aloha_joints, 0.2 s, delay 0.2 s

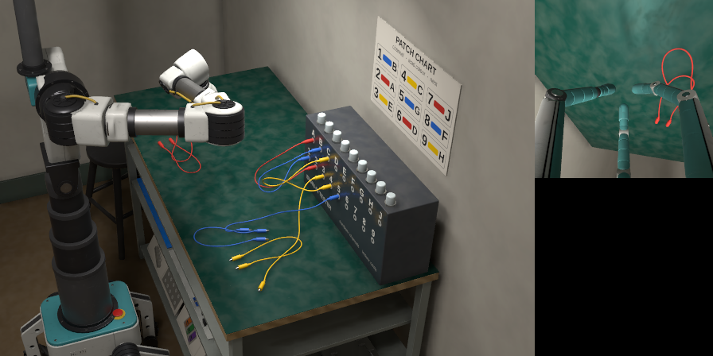R joints 93 27 -101 128 63 -71 -33, 496 90 156, 30 27 -92, -76 65 -6, 29, tips 0 -21 200, 18 11 200, -18 10 200. Torso joints 367. Base. Camera -80 -1931 1489, 28 76 -59, 94 -35 0
[1.619, 0.475, -1.759, 2.241, 1.095, -1.232, -0.581, 0.16, 0.000, -0.021, 0.200, 0.018, 0.011, 0.200, -0.018, 0.010, 0.200, 0.367, 0.000, 0.000, 0.000]

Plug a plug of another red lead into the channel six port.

[1.569, 0.195, -1.786, 2.078, 1.069, -1.166, -0.668, 0.16, 0.000, -0.021, 0.200, 0.018, 0.010, 0.200, -0.018, 0.010, 0.200, 0.364, 0.000, 0.000, 0.001]
